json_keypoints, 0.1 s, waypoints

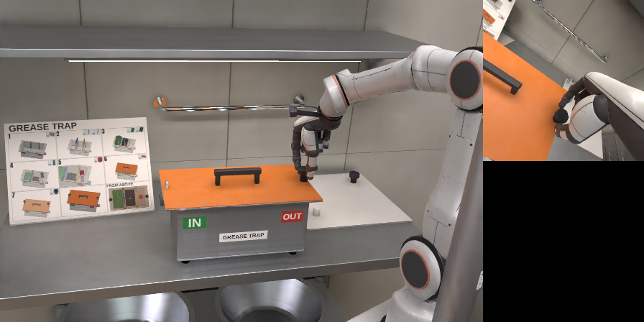R 571 -118 223, 1 0 -100, 92 -38 1, 24, tips 15 34 177, 28 96 179, 9 64 99, -14 59 88, -31 57 79. Base. Camera -352 786 761, 74 -55 -38, -58 -81 5
{"arm": {"points": [569.7, -117.9, 343.1, 550.3, -109.7, 222.9, 591.1, -126.7, 223.2], "thumb": [14.8, 34.5, 176.8], "index": [27.9, 96.0, 178.5], "middle": [9.5, 63.9, 98.9], "ring": [-13.6, 59.3, 87.8], "little": [-30.7, 57.0, 79.4]}, "base": [0.0, 0.0, 0.000]}

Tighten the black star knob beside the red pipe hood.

{"arm": {"points": [571.2, -118.2, 344.1, 554.1, -111.4, 224.1, 588.2, -125.6, 224.1], "thumb": [-0.4, 41.7, 176.8], "index": [41.8, 89.1, 178.3], "middle": [9.4, 63.9, 99.0], "ring": [-13.7, 59.3, 86.9], "little": [-30.3, 57.0, 79.5]}, "base": [0.2, -0.4, -0.001]}
